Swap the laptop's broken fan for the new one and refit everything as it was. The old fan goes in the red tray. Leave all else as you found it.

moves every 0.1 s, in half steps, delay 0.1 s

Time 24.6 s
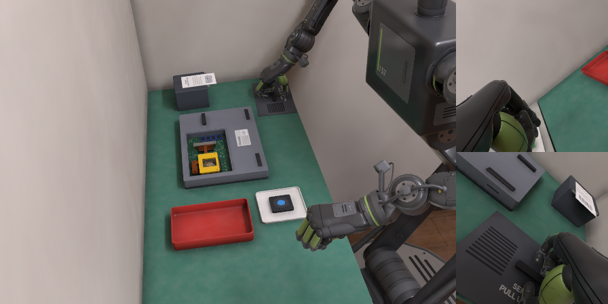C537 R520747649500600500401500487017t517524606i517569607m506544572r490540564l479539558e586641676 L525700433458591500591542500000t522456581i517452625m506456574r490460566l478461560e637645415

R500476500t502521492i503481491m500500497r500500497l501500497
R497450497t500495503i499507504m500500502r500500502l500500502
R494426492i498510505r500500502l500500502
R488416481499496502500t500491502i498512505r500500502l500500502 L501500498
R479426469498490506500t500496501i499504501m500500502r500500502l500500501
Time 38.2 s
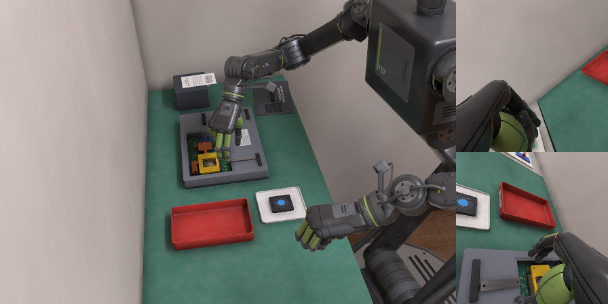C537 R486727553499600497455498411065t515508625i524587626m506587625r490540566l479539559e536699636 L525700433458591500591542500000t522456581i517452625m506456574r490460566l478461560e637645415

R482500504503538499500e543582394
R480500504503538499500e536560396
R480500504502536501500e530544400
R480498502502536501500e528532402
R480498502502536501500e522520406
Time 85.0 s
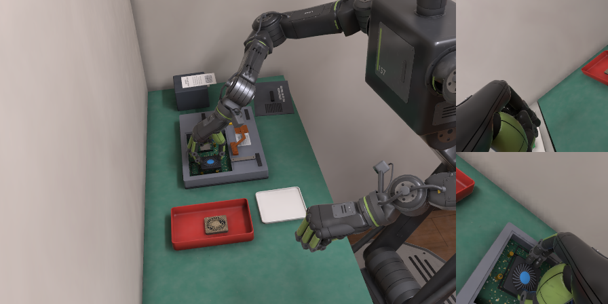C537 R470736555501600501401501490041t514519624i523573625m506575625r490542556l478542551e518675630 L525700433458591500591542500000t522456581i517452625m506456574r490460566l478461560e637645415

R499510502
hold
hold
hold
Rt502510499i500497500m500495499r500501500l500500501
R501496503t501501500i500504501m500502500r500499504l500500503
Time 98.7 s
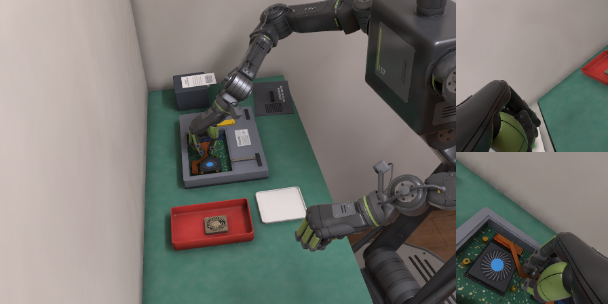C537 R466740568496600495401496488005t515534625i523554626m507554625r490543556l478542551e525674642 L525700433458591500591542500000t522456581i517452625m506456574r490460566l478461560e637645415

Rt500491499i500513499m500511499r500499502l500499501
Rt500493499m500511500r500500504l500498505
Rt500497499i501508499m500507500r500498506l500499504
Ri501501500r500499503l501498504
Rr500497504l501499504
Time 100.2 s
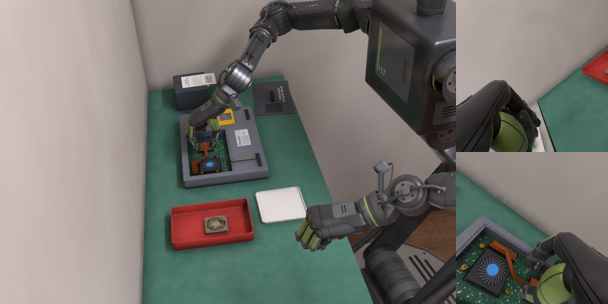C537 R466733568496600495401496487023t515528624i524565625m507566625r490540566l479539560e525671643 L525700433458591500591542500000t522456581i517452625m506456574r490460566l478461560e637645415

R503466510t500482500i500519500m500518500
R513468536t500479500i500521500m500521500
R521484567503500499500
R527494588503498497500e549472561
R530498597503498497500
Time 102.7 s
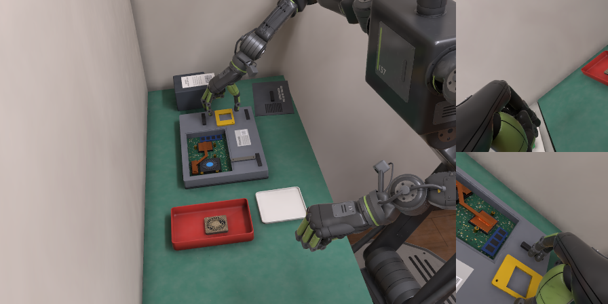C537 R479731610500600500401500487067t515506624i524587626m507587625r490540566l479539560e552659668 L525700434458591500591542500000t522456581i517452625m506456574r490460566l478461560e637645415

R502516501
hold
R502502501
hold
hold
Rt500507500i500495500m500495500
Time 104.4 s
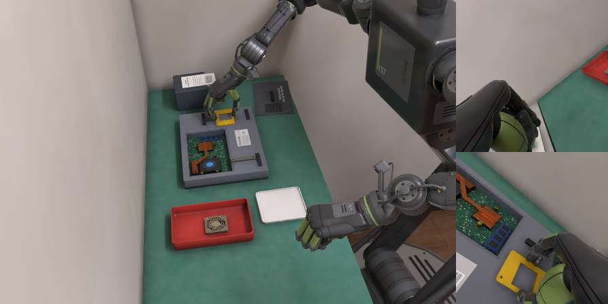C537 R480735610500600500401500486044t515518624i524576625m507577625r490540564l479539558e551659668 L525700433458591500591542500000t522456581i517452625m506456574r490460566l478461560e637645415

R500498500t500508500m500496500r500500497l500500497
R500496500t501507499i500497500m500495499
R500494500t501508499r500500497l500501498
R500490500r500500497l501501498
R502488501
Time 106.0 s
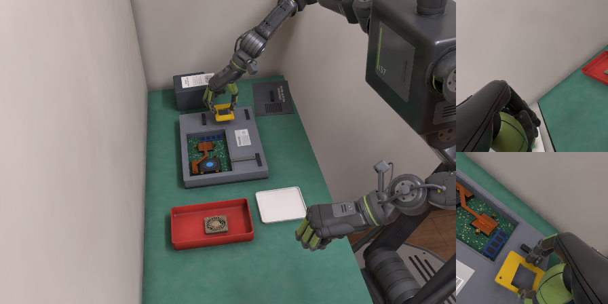C537 R479729608500600500401500486040t515520624i524574625m507576625r490542556l478542551e552658669 L525700434458591500591542500000t522456581i517452625m506456574r490460566l478461560e637645415

R487498421502500501500e439518462
R482496405504500501500
R481496396
R481498394504502499500
R482496392
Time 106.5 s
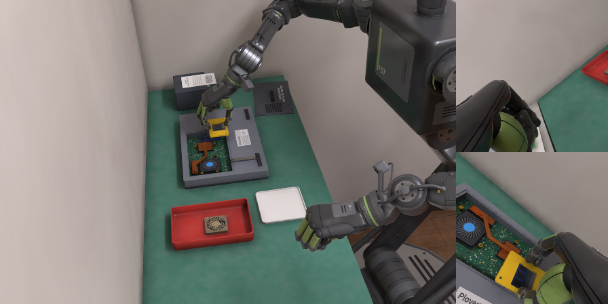C537 R475729585500600503401500487040t515520624i524574625m507576625r490542556l478542551e536664657 L525700433458591500591542500000t522456581i517452625m506456574r490460566l478461560e637645415

R481496394504500501500
R483496397e440516411
R487500409501500503500e452514418
R490510431501502503500e468516434
R493522458e482518454
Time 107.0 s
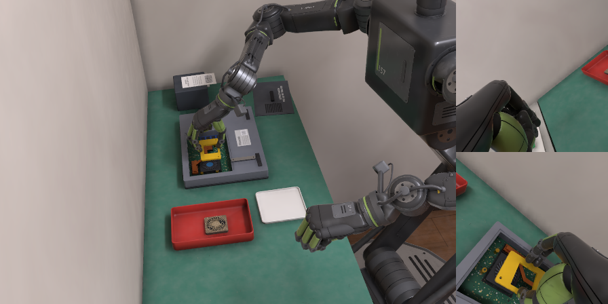C537 R470729559499600506401500487040t515520624i524574625m507576625r490542556l478542551e519670635 L525700433458591500591542500000t522456581i517452625m506456574r490460566l478461560e637645415

R498530482500500500500e493514477
R501524498
R501510503
hold
hold
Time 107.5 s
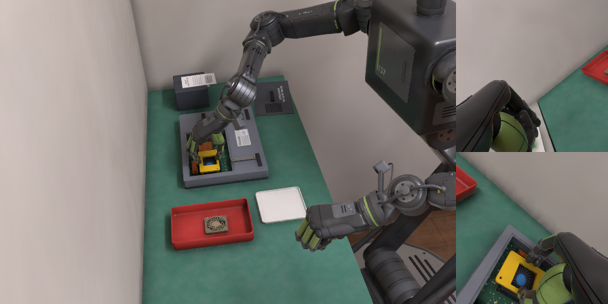C537 R469735555499600506401500488040t515520624i524574625m507576625r490542556l478542551e517673628 L525700433458591500591542500000t522456581i517452625m506456574r490460566l478461560e637645415

hold
R501500504496500499500
R497500508492500499500
R497502508490500499500
R500504506492498497500
R501506504
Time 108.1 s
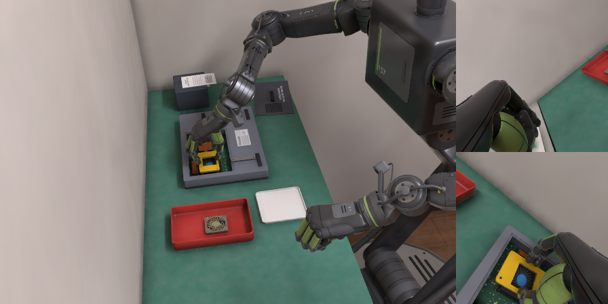C537 R469735555500600501401500488040t515520624i524574625m507576625r490542556l478542551e518674630 L525700433458591500591542500000t522456581i517452625m506456574r490460566l478461560e637645415

R501508503
R501506503
hold
hold
Rt500506499i499499500m499496499r500500501
R501500503t500498500i500505500m499502500r500500503l500499501
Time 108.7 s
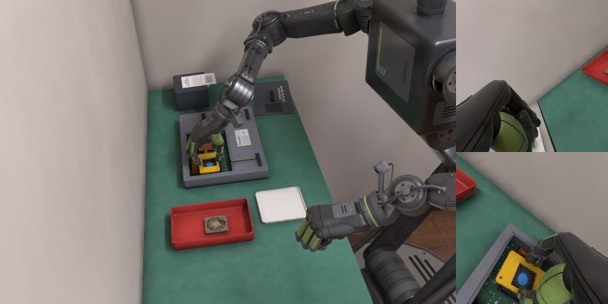C537 R469736555501600500401501487040t515520624i524574625m507576625r490542556l478542551e518674631 L525700433458591500591542500000t522456581i517452625m506456574r490460566l478461560e637645415

R501498503t500489500i500511500m500509500r500498508l501498505
Rt500486500i500513500m500511500r500499506l501498508
R501496503t500485500r500499503
R501494503t500493500i500504500r500500502
R502492501t500498500r500500502
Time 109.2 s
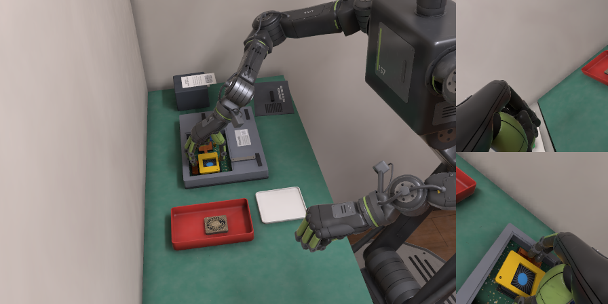C537 R469736555501600500401501487066t515506624i523587625m506587625r490541563l479539559e518674631 L525700433458591500591542500000t522456581i517452625m506456574r490460566l478461560e637645415

R502492501l500500501
R502488501t500501500r500500502
R501482503
R501476503r500499501
R501472503
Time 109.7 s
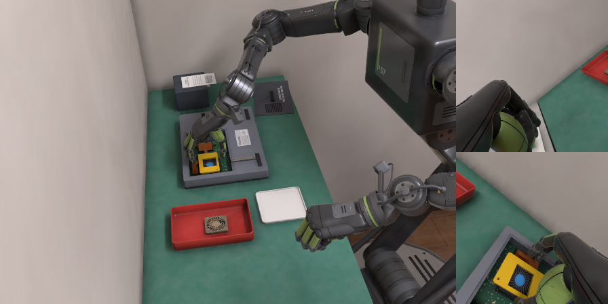C537 R469733555501600500401501487067t515506624i524587626m506587625r490541566l479539560e518673631 L525700433458591500591542500000t522456581i517452625m506456574r490460566l478461560e637645415

R499480502
hold
R502498501
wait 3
Ri500501500m500499500
Rt500496501i498506501m499487496
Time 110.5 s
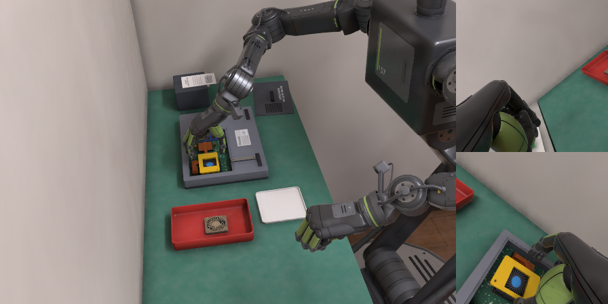C537 R469730555501600500401501487067t515506624i524587626m506587625r490540566l479539560e518672631 L525700433458591500591542500000t522456581i517452625m506456574r490460566l478461560e637645415

Rt500489500i495512500m499466480
Rt500485499i493515498m499461462
Rt500486498i494511497m500472459
Ri498506498m501490474
Ri498503499m501497489
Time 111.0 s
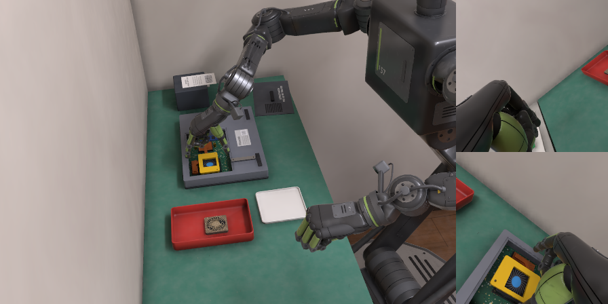C537 R469730555501600500401501487070t515489623i516604624m505544584r490540566l479539560e518672631 L525700433458591500591542500000t522456581i517452625m506456574r490460566l478461560e637645415

Ri499501500m501499494
Rm500500495
Rt500509501i499484501
R506498502500492500500t500512501i500482499
R510500501500484500500t500514501i500485496
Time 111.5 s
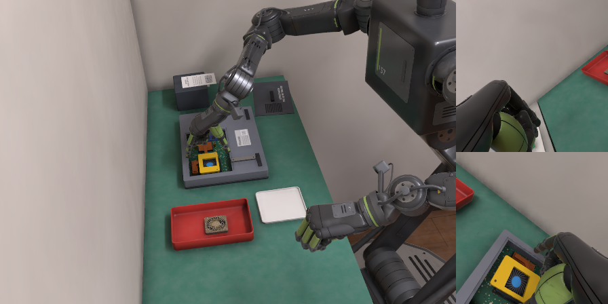C537 R469730555501600500401501486063t515493624i515596625m506544574r490540566l479539560e518672631 L525700433458591500591542500000t522456581i517452625m506456574r490460566l478461560e637645415

R514500503499476502500t500511497i501486483
R518502504497470501500t500511491i501489485
R520502503498466499500t501513483i501491489
R521502501500464500500i501491497
R521500501499462502500t501511491i501494500e509484522
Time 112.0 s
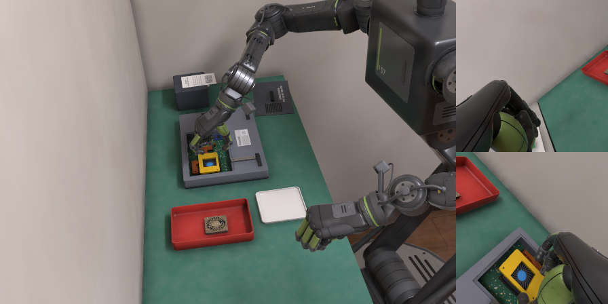C537 R473731555501600499407500464034t516511616i516576608m506544574r490540566l479539560e521671637 L525700433458591500591542500000t522456581i517452625m506456574r490460566l478461560e637645415

R521500501500462500500t501510497i501495500
R520500503500464500500t501510499i501496500
R521502501498464499500t499499499i500498499
R521502501500464500500t499496500i500498500
R521502501500462500500t500501500
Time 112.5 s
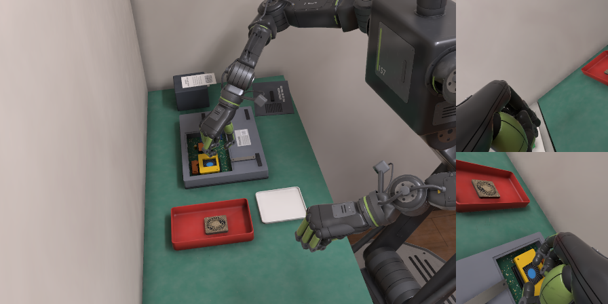C537 R478732555500600499424500434017t517525607i518568608m506544574r490540566l479539560e523668642 L525700433458591500591542500000t522456581i517452625m506456574r490460566l478461560e637645415

R520502503500462500500t501503500
R520502503500464500500t501505500
R521502501500464500500t500501499i500498499
R521500501497462501500t500503499i500496499m500500498r500500498l500500498
R521500501497462501500t500499500i500499500m500499500r499500500l500500499
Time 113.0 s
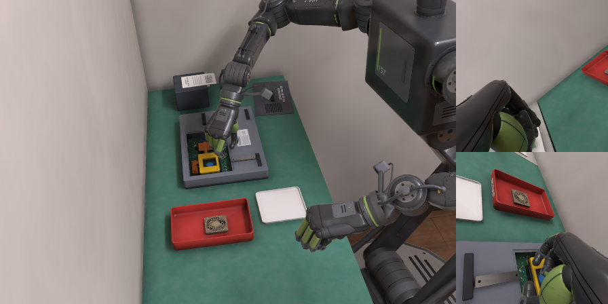C537 R484733555500600499454499411015t517526606i517566607m506544574r490540566l479539560e524665644 L525700433458591500591542500000t522456581i517452625m506456574r490460566l478461560e637645415

R520502503500462500500t500502499i500498499m500500499r500500499
R521502501500462500500t501501500i500502500m500500501r500500501l500500501
R522502499500462500500e496500494
R523502501500464500500t500500501
R521500501499464502500m500500501
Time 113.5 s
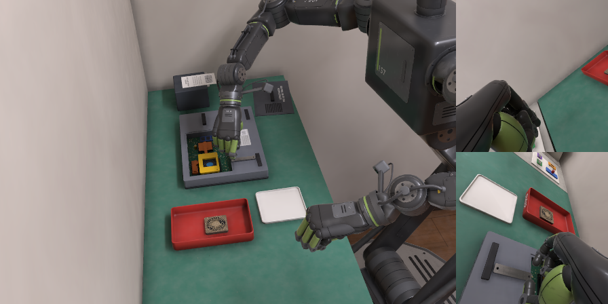C537 R489734555500600498488498401013t518528606i518566607m506543574r490540566l478539559e524665644 L525700433458591500591542500000t522456581i517452625m506456574r490460566l478461560e637645415

R521502501499466502500
R516502501500472500500
R512500502500480500500
R508498503500486500500
hold
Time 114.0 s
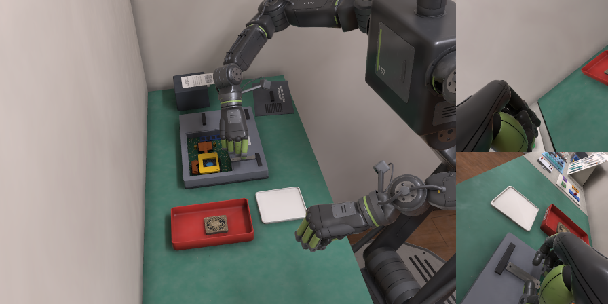C537 R493734555500600497513497401013t517528606i518567607m506543574r490540566l478539560e523667642 L525700433458591500591542500000t522456581i517452625m506456574r490460566l478461560e637645415

hold
R501508498500502500500
R501516496500504500500
R501518496500504500500
R500516500
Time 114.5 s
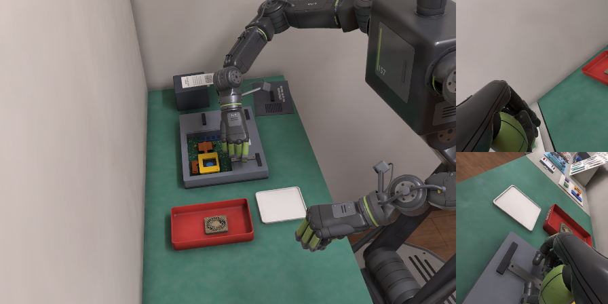C537 R493736554500600497513497401013t517528606i518567607m506543574r490540566l478539560e523668642 L525700433458591500591542500000t522456581i517452625m506456574r490460566l478461560e637645415

R501516503
R501514503
R502508501
hold
hold
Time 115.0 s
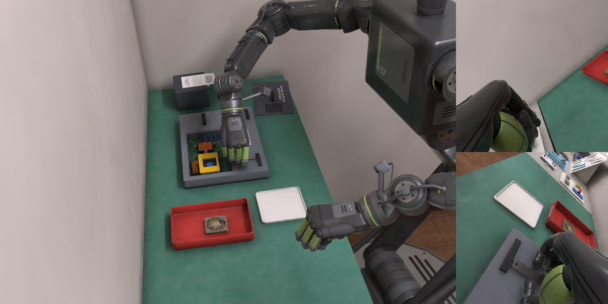C537 R493739554500600497513497401013t517528606i518567607m506543574r490540566l478539560e523670641 L525700433458591500591542500000t522456581i517452625m506456574r490460566l478461560e637645415

Rt500505501i500496501
hold
Ri500496500
Ri500495500
hold
Rt500501500i500495500
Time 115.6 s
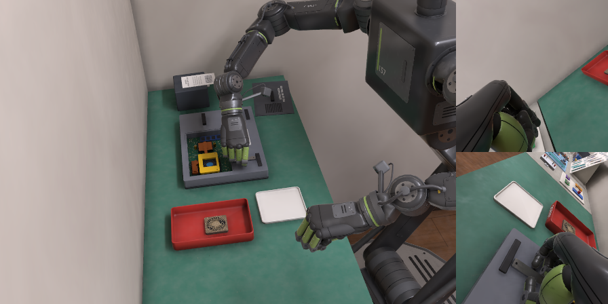C537 R493739554500600497513497401006t517532606i518562608m506543574r490540566l478539560e523670641 L525700433458591500591542500000t522456581i517452625m506456574r490460566l478461560e637645415

Rt500502500i500495500
Rt500503500
Rt500500499i500499499
Rt501502498i501498498m500500498r500501498l501500498
Rm500500497r500500497
Rt501504499i501496499m500500497l501500497
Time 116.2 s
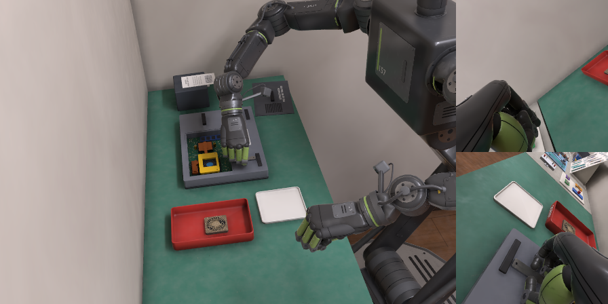C537 R493739554500600497513497401003t517533606i518558608m506543574r490540566l478539559e523670641 L525700433458591500591542500000t522456581i517452625m506456574r490460566l478461560e637645415

Ri500495499m500500497r500500497
R503498503t500504498i500494498m500500497l500500498
R503494503
R501490503t500506497i501493497m500500497r500500497l500500498
R501484503
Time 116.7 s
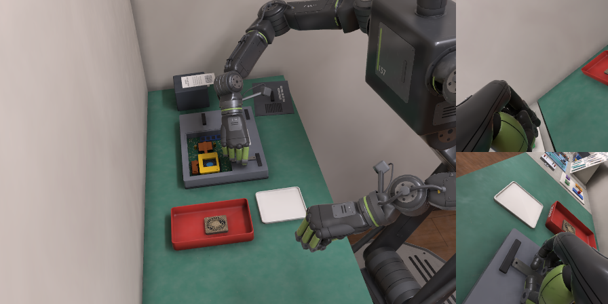C537 R494739554500600497513497401003t518533606i518558608m506543569r490540561l479539556e523670641 L525700433458591500591542500000t522456581i517452625m506456574r490460566l478461560e637645415

R501482503t501508497i502492496m500500497r500500497l501501498
R501482503e497486501
R502488501t501508496m500500497r500501498l500501498
hold
hold
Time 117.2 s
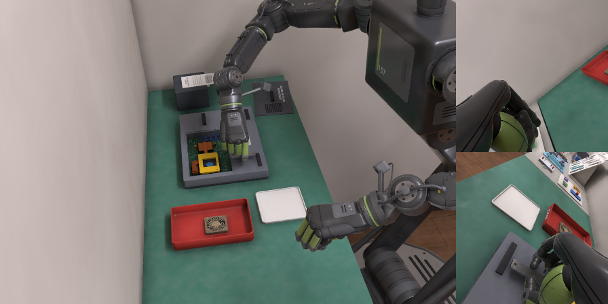C537 R493736554500600497513497401002t517534607i519558608m506544565r490540558l479540553e523668642 L525700433458591500591542500000t522456581i517452625m506456574r490460566l478461560e637645415

Ri501491495m500501499r499501499l500501499
R499496502
R493490508
R483484518m500501499r500501499
R463486534499502497500
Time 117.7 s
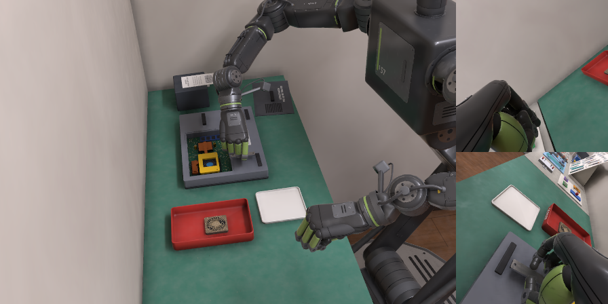C537 R493735554500600497513497401003t517534606i519558608m506544563r490542557l478542551e523668642 L525700433458591500591542500000t522456581i517452625m506456574r490460566l478461560e637645415

R443492548499502496500
R433498559499502496500
R428500562498504495500
R428498562498504495500
R431498559499502497500
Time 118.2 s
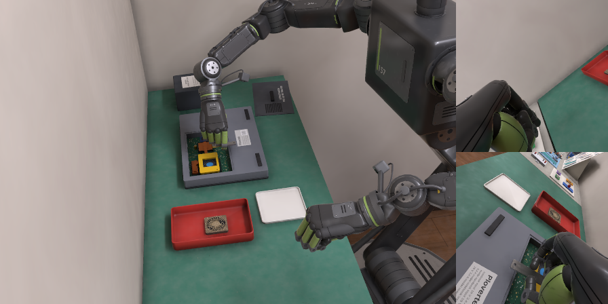C537 R480734565503600497511496401003t517534606i519558608m506545562r490542556l478542551e523669642 L525700433458591500591542500000t522456581i517452625m506456574r490460566l478461560e637645415

R445506549499502497500e485502476
R463516534
R481524519
R494526506
R499516502
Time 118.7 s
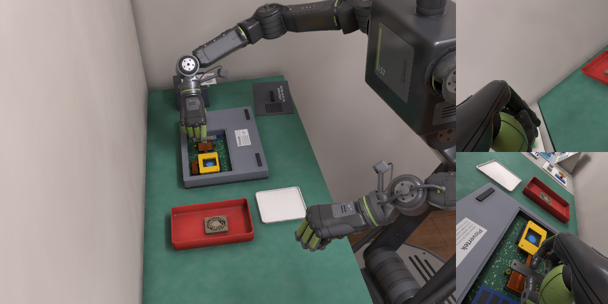C537 R464737577506600494509494401003t517534606i519558608m506545562r490542556l478542551e520671636 L524700433458591500591542500000t522456581i517452625m506456574r490460566l478461560e637645415

hold
hold
hold
R501500503504500501500
R503502503508500501500
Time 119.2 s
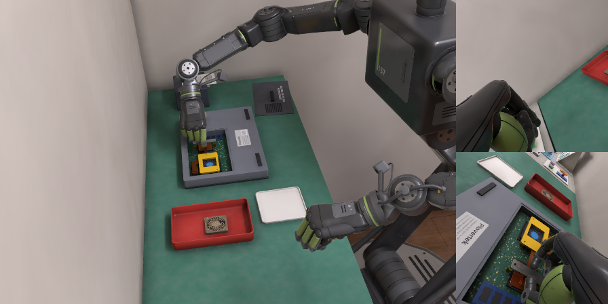C537 R464739577506600495509495401003t517534606i519558608m506545562r490542556l478542551e520672635 L525700433458591500591542500000t522456581i517452625m506456574r490460566l478461560e637645415

R501506503
R502508501
hold
R502500501
hold
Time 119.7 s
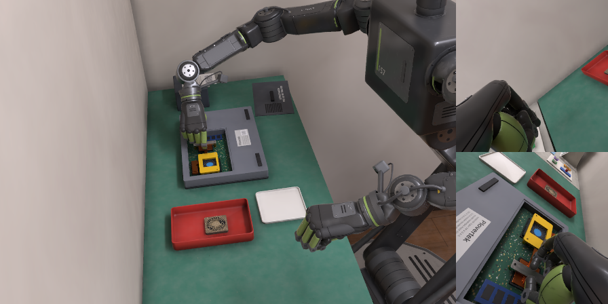C537 R464741578506600498509498400003t517534606i519558608m506545562r490542556l478542551e519672634 L525700433458591500591542500000t522456581i517452625m506456574r490460566l478461560e637645415

hold
R501506503
R501514503
R501522503
R501526503
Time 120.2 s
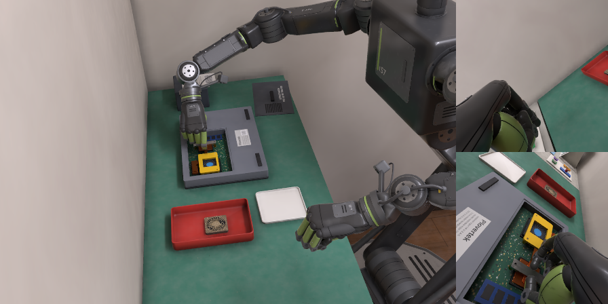C537 R464742578505600498509497400004t518534606i519558607m506545562r490542556l478542551e519672634 L525700433457591500591543500000t522456581i517452625m506456574r490460566l478461560e637645415

R503528503
R504526501
R504520501
R504512501
R504502501
R504492501
